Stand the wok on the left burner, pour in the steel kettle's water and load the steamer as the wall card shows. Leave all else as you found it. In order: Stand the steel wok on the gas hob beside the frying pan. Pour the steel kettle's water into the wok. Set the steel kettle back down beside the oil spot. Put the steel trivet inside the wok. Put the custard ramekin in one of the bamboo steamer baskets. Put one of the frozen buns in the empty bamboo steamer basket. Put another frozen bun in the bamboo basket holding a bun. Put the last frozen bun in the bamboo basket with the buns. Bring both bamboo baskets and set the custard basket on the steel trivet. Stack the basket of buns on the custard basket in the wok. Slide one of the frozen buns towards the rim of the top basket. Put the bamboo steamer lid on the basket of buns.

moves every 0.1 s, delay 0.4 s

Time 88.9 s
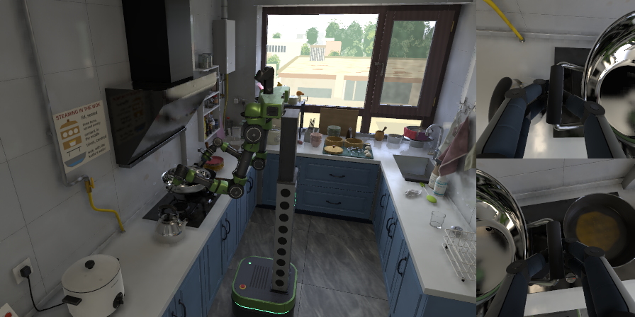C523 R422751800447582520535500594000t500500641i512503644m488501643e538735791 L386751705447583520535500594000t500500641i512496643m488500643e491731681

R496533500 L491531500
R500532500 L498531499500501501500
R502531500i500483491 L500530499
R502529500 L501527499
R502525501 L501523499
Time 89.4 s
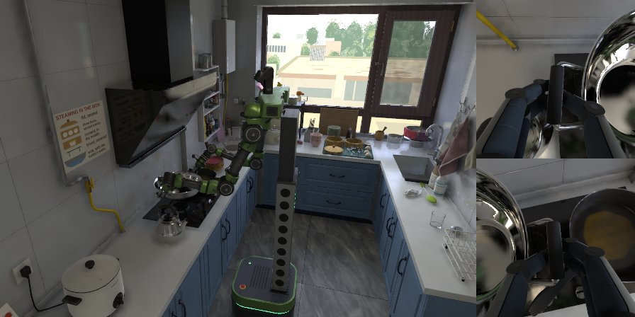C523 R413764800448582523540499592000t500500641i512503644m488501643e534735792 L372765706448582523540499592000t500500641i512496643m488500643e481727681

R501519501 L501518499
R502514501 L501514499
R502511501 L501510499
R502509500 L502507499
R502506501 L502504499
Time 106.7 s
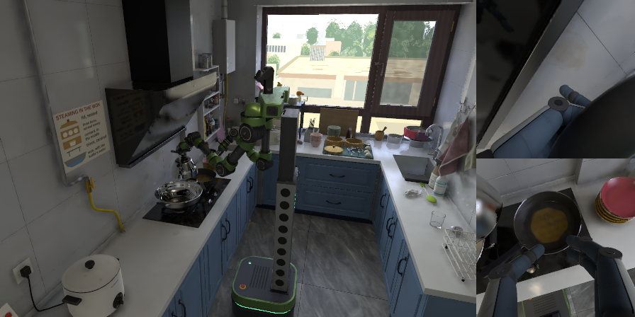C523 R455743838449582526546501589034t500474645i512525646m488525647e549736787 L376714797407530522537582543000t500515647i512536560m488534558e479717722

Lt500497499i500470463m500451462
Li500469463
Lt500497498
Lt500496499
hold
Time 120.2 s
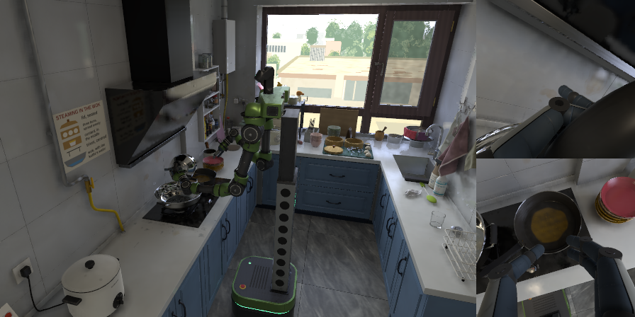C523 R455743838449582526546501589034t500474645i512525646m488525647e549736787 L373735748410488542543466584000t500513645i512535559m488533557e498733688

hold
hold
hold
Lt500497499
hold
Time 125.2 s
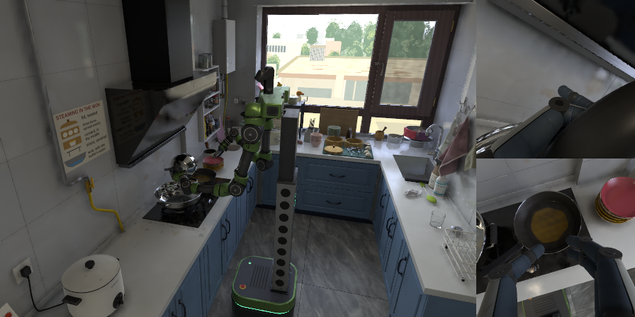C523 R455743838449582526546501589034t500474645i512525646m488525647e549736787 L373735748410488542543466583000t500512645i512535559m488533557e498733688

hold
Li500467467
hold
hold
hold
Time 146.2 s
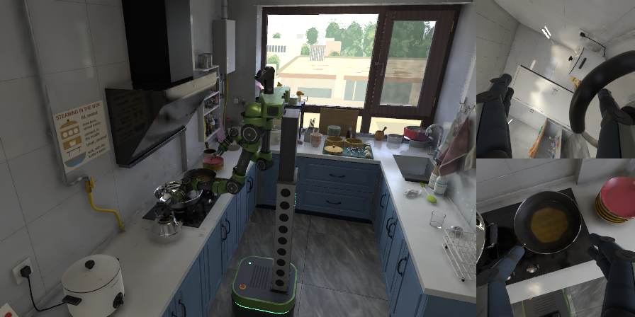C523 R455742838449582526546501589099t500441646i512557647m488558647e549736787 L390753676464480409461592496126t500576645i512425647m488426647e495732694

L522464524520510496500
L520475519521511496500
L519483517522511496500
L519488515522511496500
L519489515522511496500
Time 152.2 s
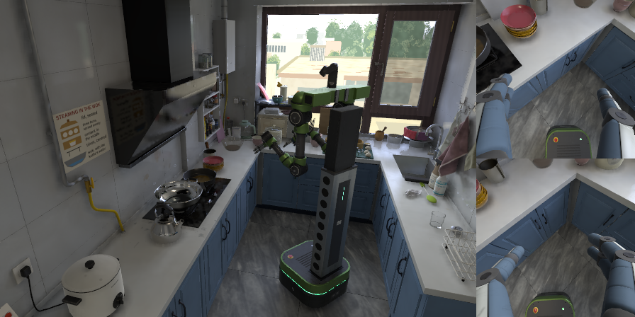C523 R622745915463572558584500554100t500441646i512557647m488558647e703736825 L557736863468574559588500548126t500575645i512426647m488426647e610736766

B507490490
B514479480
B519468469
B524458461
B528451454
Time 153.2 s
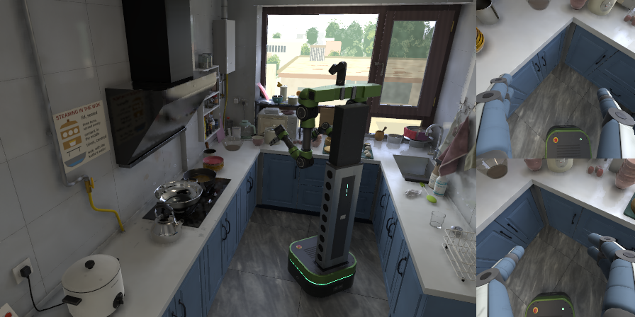C523 R670745947475572565593500536100t500441646i512558647m488558647e731736843 L596736910481574564596500529126t500575645i512426647m488426647e629736804

B525458459
B520466467
B514476476
B508486487
B505495494
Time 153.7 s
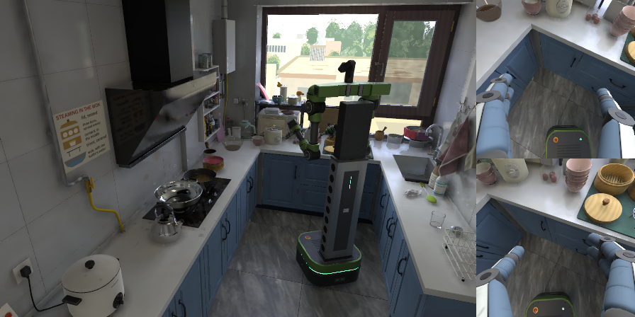C523 R716745971487572568598500518100t500441646i512558647m488558647e758736857 L637736948493574566599500511126t500575645i512426647m488426647e650736837

B509496491
B519492482
B530486471
B539481462
B547476454
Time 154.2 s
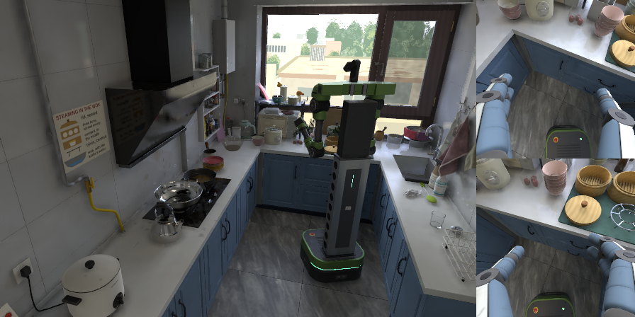C523 R730744976491572569599500513100t500441646i512558647m488558647e765736861 L649736957497574567600499505126t500575645i512426647m488426647e657736847

B553473449
B555471445
B555471444
B554472445
B551474449
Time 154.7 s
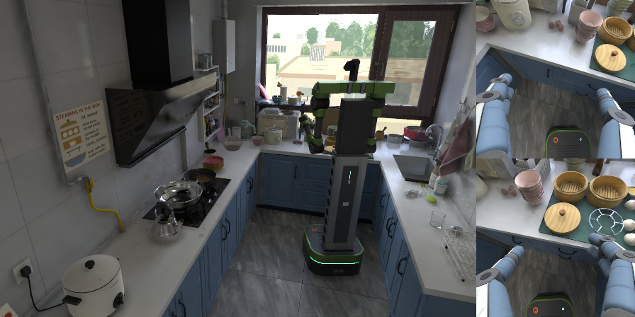C523 R758745995502572569600500498100t500441646i512558647m488558647e777736876 L676736988507574567600500491126t500575645i512426647m488426647e667736878

B546477454
B540480461
B531485469
B521490479
B510495490
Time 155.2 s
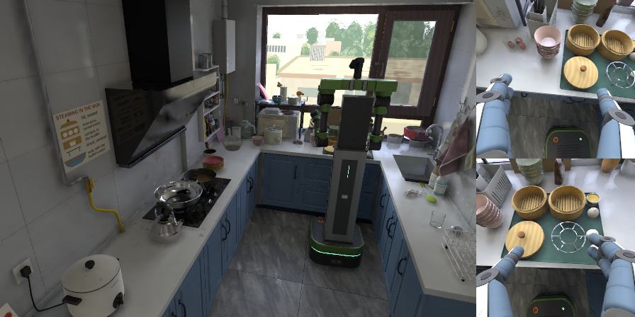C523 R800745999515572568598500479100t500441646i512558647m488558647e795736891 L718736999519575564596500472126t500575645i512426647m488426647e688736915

hold
hold
hold
hold
hold
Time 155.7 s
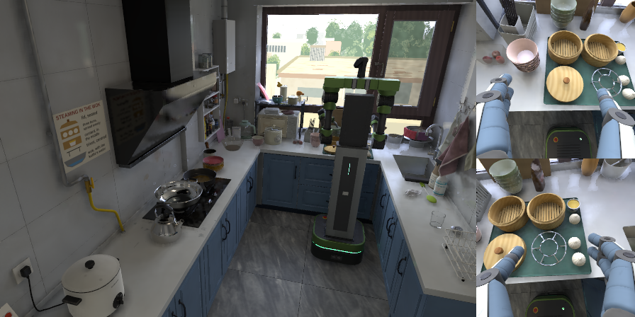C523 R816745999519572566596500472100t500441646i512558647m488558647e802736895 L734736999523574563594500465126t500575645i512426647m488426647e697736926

hold
hold
hold
hold
hold
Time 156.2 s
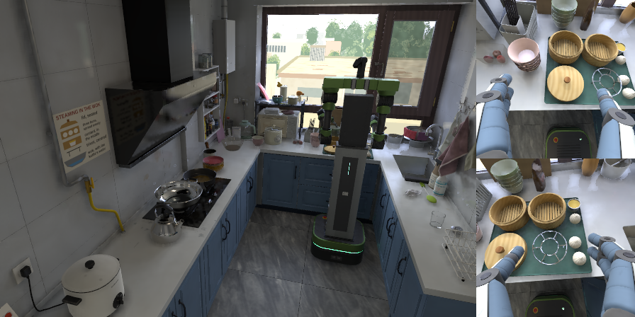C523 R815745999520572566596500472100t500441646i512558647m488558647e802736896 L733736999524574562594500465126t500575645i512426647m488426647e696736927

hold
hold
R500507502499497500500
R499515504498494500500
R498528507496490500500
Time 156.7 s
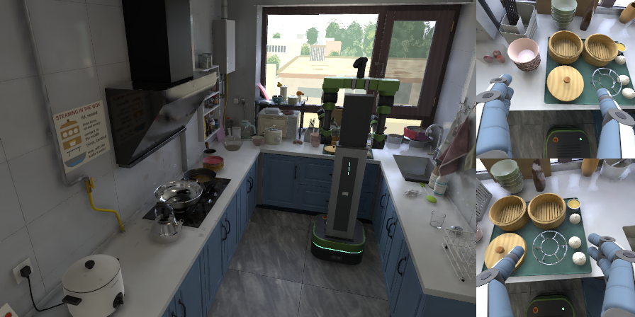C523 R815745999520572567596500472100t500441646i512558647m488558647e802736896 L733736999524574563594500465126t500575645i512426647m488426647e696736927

R498538511494486500500
R498547514493483500500
R497551516492481500500
R497554517492480500500
R497553517492480500500
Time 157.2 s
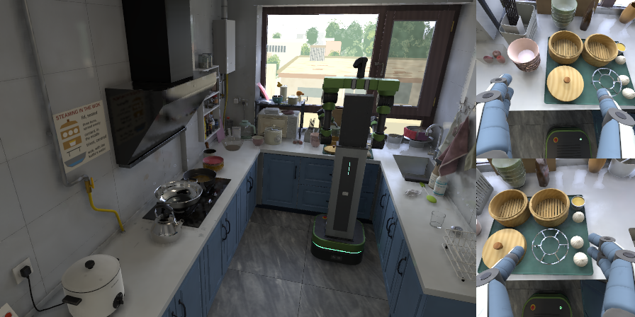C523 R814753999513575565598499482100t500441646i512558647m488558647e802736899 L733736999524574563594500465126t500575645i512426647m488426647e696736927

R497551516493481501500
R497547514493482501500
R498538511494486500500
R498528508495489500500
R499516504
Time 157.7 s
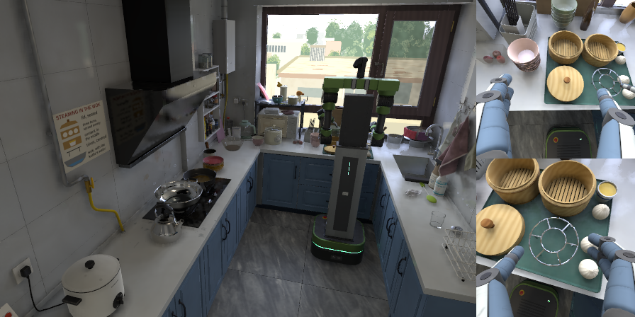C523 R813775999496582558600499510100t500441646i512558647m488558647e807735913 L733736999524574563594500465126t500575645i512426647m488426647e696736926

hold
hold
hold
hold
hold
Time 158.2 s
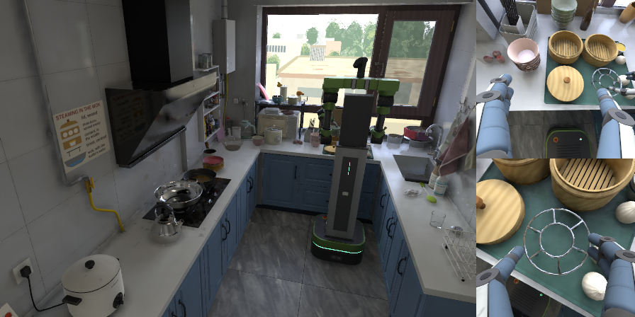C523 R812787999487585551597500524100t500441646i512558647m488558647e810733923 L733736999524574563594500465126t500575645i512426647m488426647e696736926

R498507503
R497516506
R496525509501499500500
R496531511
R496531512
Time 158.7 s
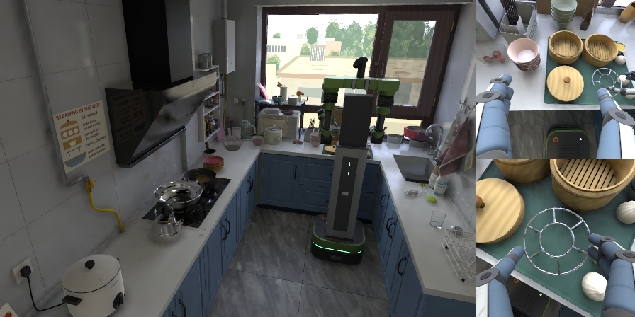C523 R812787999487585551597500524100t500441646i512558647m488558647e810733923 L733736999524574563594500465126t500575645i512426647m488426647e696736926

R496529512500500499500
R496525511
R497520508
R498513505
hold
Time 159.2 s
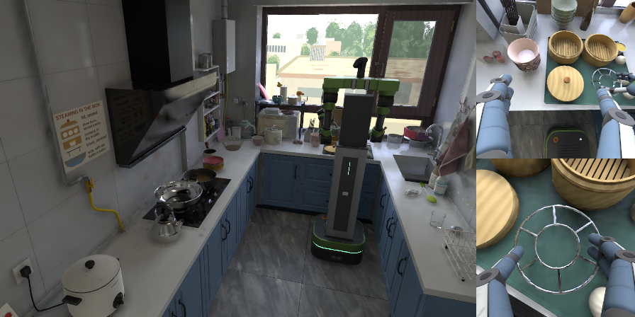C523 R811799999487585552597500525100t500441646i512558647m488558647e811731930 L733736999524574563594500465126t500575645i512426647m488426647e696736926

hold
hold
hold
Rt500508500i500492500m500492500
Rt500511500i500488500m500489500
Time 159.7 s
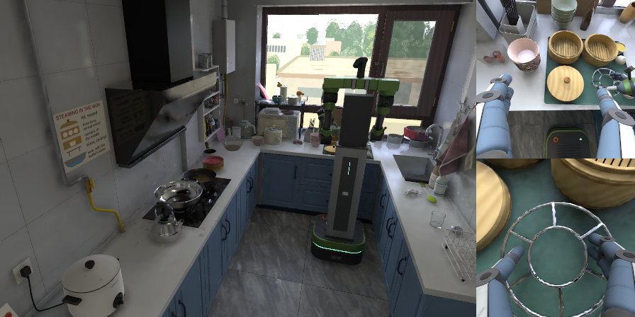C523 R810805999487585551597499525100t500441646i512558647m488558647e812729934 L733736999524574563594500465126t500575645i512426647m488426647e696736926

Rt500511500i500488500m500489500
Rt500511500i500488500m500489500
Rt500511500i500488500m500488500
Rt500501500i500499500m500499500
Rt500505500i500496500m500498500
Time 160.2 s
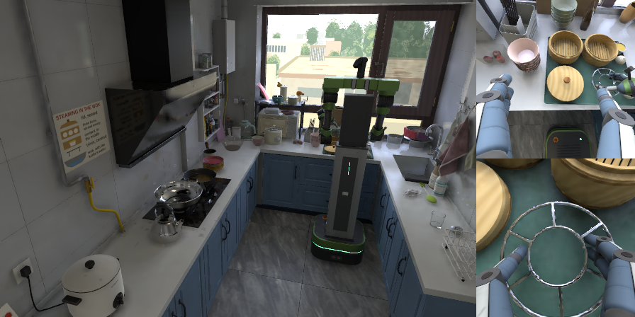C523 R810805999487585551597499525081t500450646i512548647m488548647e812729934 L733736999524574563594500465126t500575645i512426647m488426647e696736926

Rt500511498i500490499m500495499
Rt500516498i500486499m500490499
hold
R500494499t500516498i500480498m500489499
R500486499i500483498m500488498
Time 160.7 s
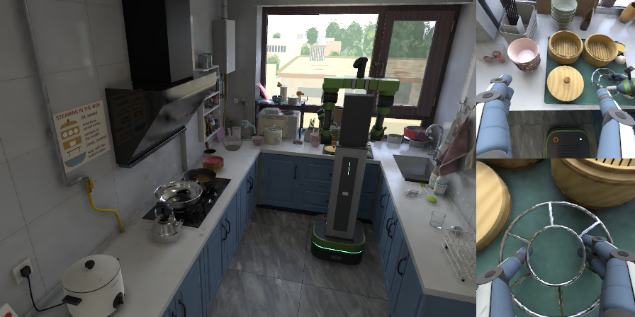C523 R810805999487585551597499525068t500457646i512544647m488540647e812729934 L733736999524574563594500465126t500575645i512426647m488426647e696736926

R500474499t500510499i500487499m500492499
R500461499t500507500i500491500m500496500
R500448499t500505500i500493500m500499501
R500439498t500504500i500494500m500500501
R501434494500502500500t500504500i500495500m500501500
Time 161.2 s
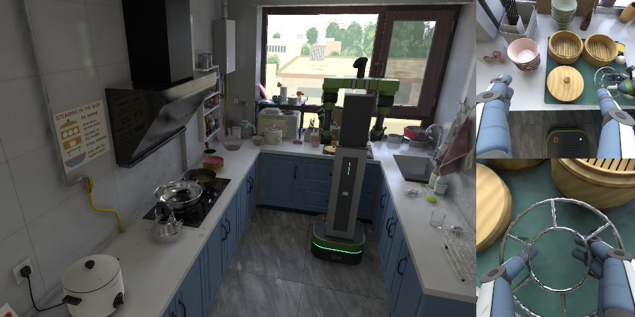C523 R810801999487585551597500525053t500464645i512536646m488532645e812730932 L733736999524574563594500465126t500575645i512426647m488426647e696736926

R503433488501504501500t500503500i500496500
R505435479501507501500
R508438470502510501500t500505500i500494500m500498500
R510442463502512500500t500507499i500492499m500497500
R511445458502514500500m500496500
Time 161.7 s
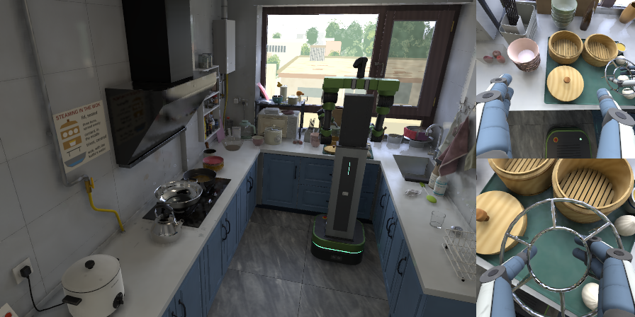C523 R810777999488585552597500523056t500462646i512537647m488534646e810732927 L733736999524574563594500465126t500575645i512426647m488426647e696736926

R512447458502514500500i500493499
R512449458502514501500t500505500m500498500
R510455464502512501500t500504500i500495500m500499500
R508465471502510501500
R505476481501507500500i500496500
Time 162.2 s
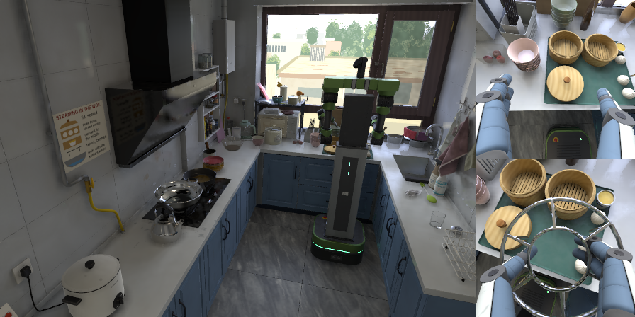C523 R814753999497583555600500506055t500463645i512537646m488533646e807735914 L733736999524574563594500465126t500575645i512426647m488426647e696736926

R503487489i500495500
Rt500505499
Ri500494500
hold
Rm500498500
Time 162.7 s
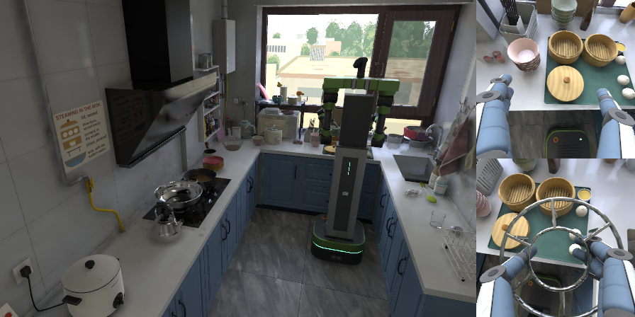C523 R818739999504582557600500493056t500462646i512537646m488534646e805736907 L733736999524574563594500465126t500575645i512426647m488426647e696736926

Ri500495500
B493502506
B482507515
B469511525
B458515534
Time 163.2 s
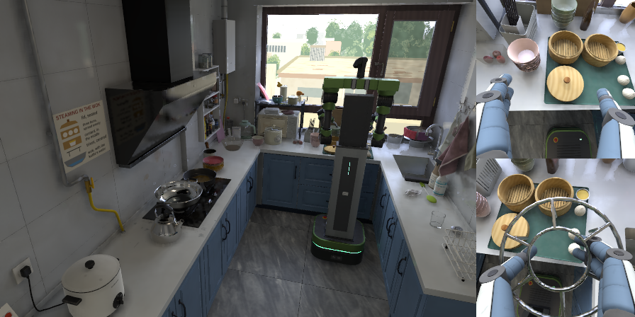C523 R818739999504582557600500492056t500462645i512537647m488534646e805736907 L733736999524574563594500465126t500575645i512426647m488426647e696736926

R494496494 B448518542
B442520547
B440520549
B441519549
B444518546
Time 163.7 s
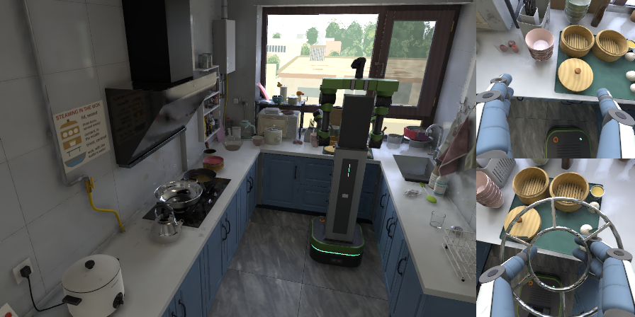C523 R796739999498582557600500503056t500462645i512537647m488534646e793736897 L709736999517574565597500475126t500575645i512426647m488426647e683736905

B451516541
B460514533
B471510524
B483506514
B493504507
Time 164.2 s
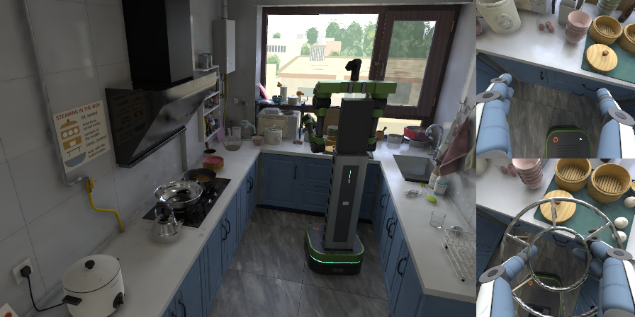C523 R759739981489582556598500520056t500462645i512537647m488534646e775736879 L672736978506574567600499492126t500575645i512426647m488426647e665736869

B493508508
B484516516
B473526527
B465534535
B458540541
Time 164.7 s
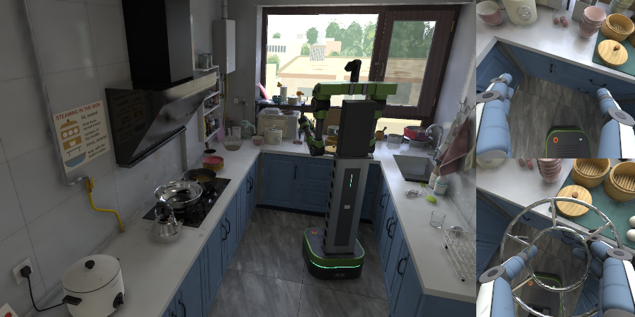C523 R748739974485582555597500525056t500462645i512537647m488534646e770736873 L662736967502574567600500498126t500575645i512426647m488426647e660736856

B454544544
B453544546
B456542545
B460538542
B465533536
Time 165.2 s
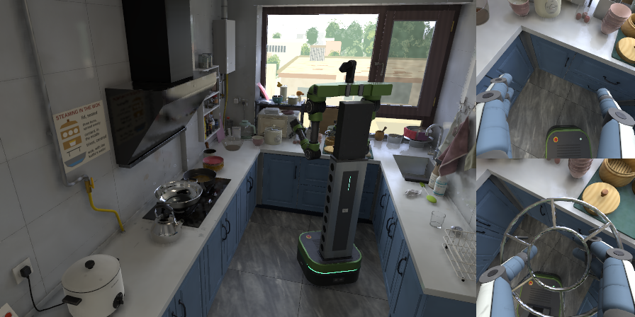C523 R713739956478582553593500538056t500462645i512537647m488534646e749736859 L628736937493574567599499511126t500575645i512426647m488426647e643736828

B472527528
B481519519
B491510510
B496506506
B496513511
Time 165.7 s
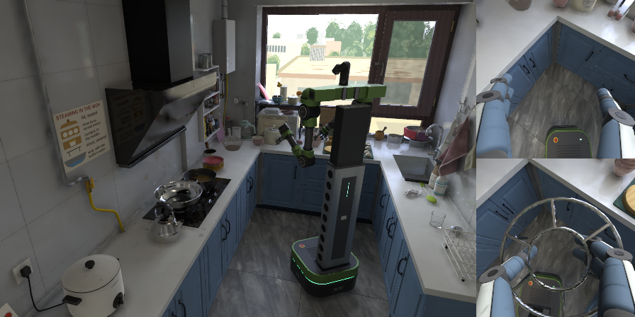C523 R679739934471582549586500550056t500462645i512537647m488534646e728736842 L598736902484574565597499525126t500575645i512426647m488426647e628736796

B491526522
B485539532
B481549540
B478556546
B476559549
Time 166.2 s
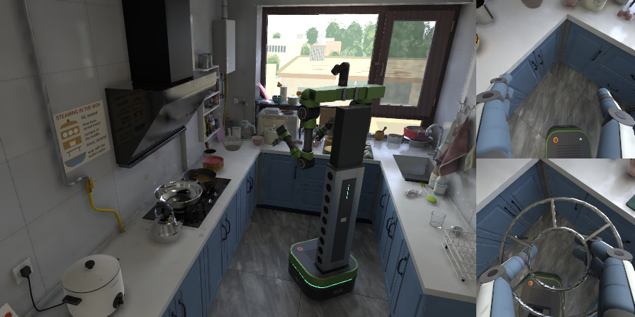C523 R669740929468582547584501555056t500462645i512537647m488534646e720736838 L590736894480575563595501530126t500575645i512426647m488426647e622736787

B476559548
B478555546
B481549542
B484541535
B488531526
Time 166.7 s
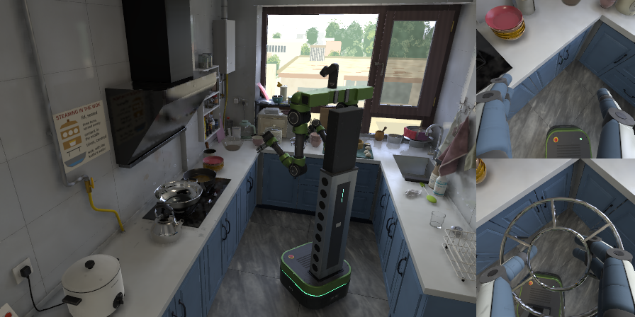C523 R622739900461582542573500568056t500462645i512537647m488534646e690736822 L549736852470574560589499545126t500575645i512426647m488426647e602736755

R503500501500500501500 B493519516
B498509508
B501509507
B504518514
B505532525
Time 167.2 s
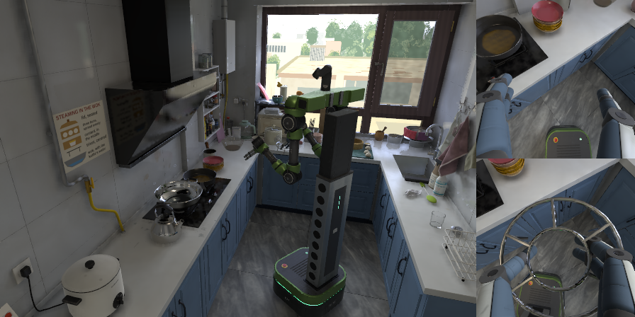C523 R594739878457582538565500576056t500462645i512537647m488534646e671736808 L528736822464574556583499555126t500575645i512426647m488426647e591736732

B506544534
B507553540
B508559544
B508561546
B508560546
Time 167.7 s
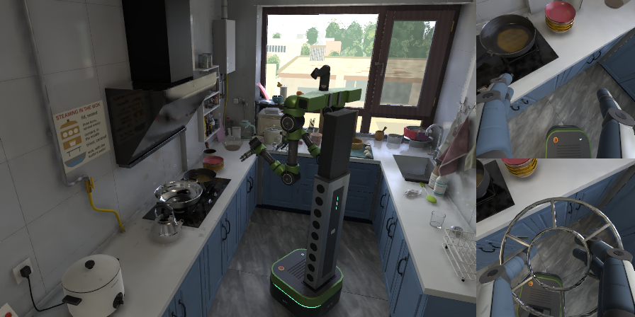C523 R577740871453582533559501580056t500462645i512537647m488534646e656736804 L514736810459574553579500561126t500575645i512426647m488426647e582736722

B507556544
B506550540
B506542533
B505532525
B503520516
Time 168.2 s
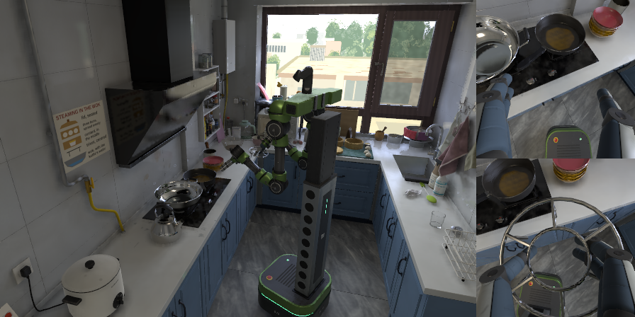C523 R530739839449582526545500589056t500462645i512537647m488534646e621736788 L478736769451574546568499573126t500575645i512426647m488426647e561736695

B502509508
B507505507
B517511515
B528520526
B537528536
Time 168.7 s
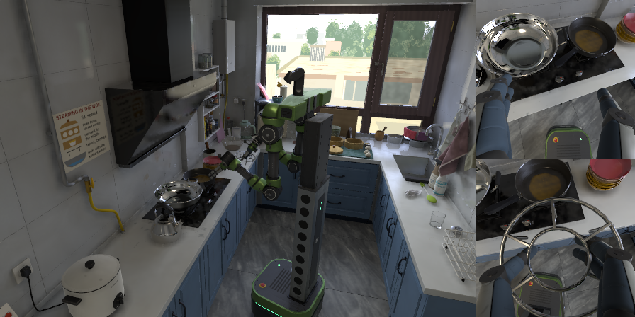C523 R509739821447582522538500593056t500462645i512537647m488534646e605736778 L464736747448574542562499579126t500575645i512426647m488426647e553736681

B544534543
B548538548
B550539549
B548537548
B544534544
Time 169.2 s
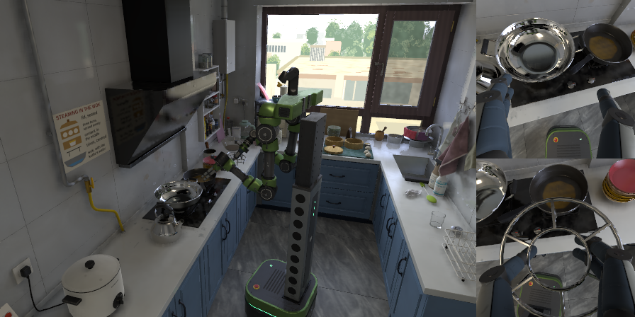C523 R481739812444582516528501596056t500462645i512537647m488534646e580736778 L444736733443574536553500585126t500575645i512426647m488426647e538736676

B537529538
B529522530
B519514520
B509506509
hold
